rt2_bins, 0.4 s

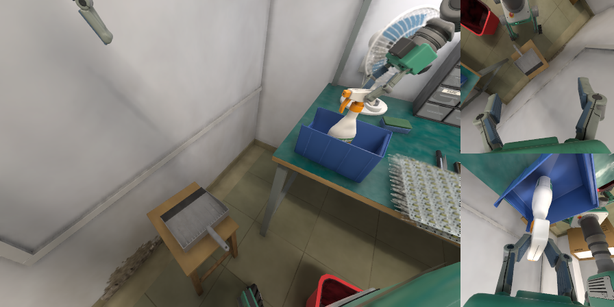R 445 -546 992, 14 49 -86, -96 28 0, 25. L 462 103 1156, 0 0 -100, 0 100 0, 116. Base. Camera 120 -32 1225, 68 -23 -70, -33 -94 0

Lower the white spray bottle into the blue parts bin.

0 128 128 113 128 128 128 255 128 128 128 128 128 128 0 128 128 128
